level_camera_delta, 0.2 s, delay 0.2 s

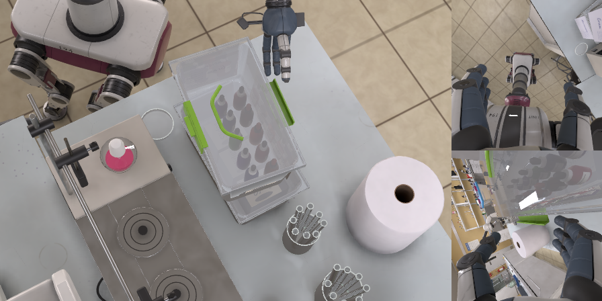R 203 1457 765, 9 58 -81, -6 82 57, 93, tips 0 -56 145, 23 54 147, 0 55 147, -23 54 147. L -5 1260 1165, 0 100 0, -28 0 -96, 126, tips 0 76 145, 23 -74 147, 0 -74 147, -23 -74 147. Camera 1774, 5 93 36, 100 -5 0

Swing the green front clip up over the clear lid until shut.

R505519469500500500500t500500500i500501500m500500500r500500500 L501500499500500500500
